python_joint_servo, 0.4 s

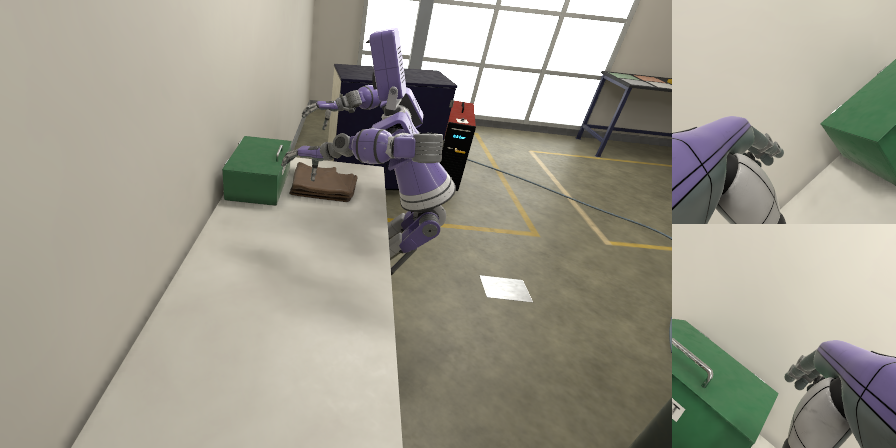R joints 80 88 -51 142 39 -42 59, 472 -212 270, 48 17 -86, 82 28 51, 96, tips 15 -12 123, 21 106 124, 4 106 125, -13 107 121. L joints 81 126 -57 141 72 -21 38, 387 358 282, 37 -4 -93, -92 10 -37, 96, tips 15 12 123, 22 -106 124, 4 -107 126, -13 -107 122. Torso joints 417. Base. Camera 24 1763 991, 12 -83 -54, -98 -20 9
right.servo_j([1.395, 1.535, -0.886, 2.482, 0.680, -0.731, 1.021])
right.gripper.move(0.096)
right.move_thumb(0.015, -0.012, 0.123)
right.move_index(0.021, 0.106, 0.124)
right.move_middle(0.004, 0.106, 0.125)
right.move_ring(-0.013, 0.107, 0.121)
left.servo_j([1.415, 2.195, -0.998, 2.464, 1.252, -0.361, 0.664])
left.gripper.move(0.096)
left.move_thumb(0.015, 0.012, 0.123)
left.move_index(0.022, -0.106, 0.124)
left.move_middle(0.004, -0.107, 0.126)
left.move_ring(-0.013, -0.107, 0.122)
torso.move(0.417)
base.move(0.000, 0.000, 0.000)

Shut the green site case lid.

right.servo_j([1.400, 1.541, -0.881, 2.487, 0.689, -0.742, 1.019])
right.move_index(0.021, 0.106, 0.125)
right.move_ring(-0.013, 0.106, 0.122)
left.servo_j([1.422, 2.210, -1.010, 2.470, 1.250, -0.351, 0.666])
left.move_index(0.021, -0.106, 0.124)
left.move_middle(0.004, -0.106, 0.126)
left.move_ring(-0.012, -0.107, 0.122)
